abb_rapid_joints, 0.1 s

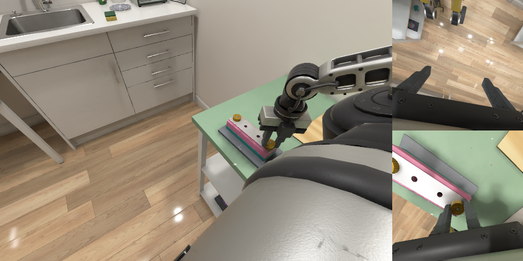R joints 60 117 -93 135 -102 60 68, 185 -429 73, 0 0 -100, -75 -67 0, 27. L joints 139 49 -109 111 126 -97 59, 352 197 362, 0 0 -100, 0 100 0, 110. Torso joints 418. Base. Head -42 49. Camera 98 -52 488, 49 -44 -75, -67 -74 0
T_ROB_R: MoveAbsJ [60.1,117.3,-92.6,134.6,-101.6,59.9,68.3], vmax, fine, tool0;
T_ROB_R: g_MoveTo 26.9;
T_ROB_L: MoveAbsJ [138.7,48.9,-108.8,111.4,125.6,-96.9,59.5], vmax, fine, tool0;
T_ROB_L: g_MoveTo 110.0;
Set_torso [417.7];
Set_base [0.0,0.0,0.0];
Set_head [-41.9,48.8];

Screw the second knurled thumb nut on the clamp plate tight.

T_ROB_R: MoveAbsJ [63.5,117.2,-94.9,134.3,-102.0,61.3,97.8], vmax, fine, tool0;
T_ROB_R: g_MoveTo 0.4;
T_ROB_L: MoveAbsJ [138.6,48.9,-108.9,111.5,125.5,-96.7,59.5], vmax, fine, tool0;
